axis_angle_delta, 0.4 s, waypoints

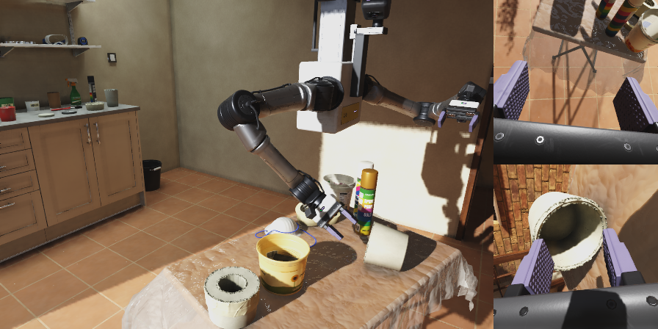R 273 -491 815, 87 -6 -49, -48 -34 -81, 56. L 466 80 1063, -14 -78 -61, -99 17 2, 94. Base. Camera 555 -1397 1308, -56 77 -31, 81 58 0

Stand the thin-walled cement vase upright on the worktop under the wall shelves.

right position: 0.5 0.8 2.0; rotation: 0.50 -0.74 -0.46 28.1
left position: 0.1 0.0 0.0
base: 0.0 0.0 0.0
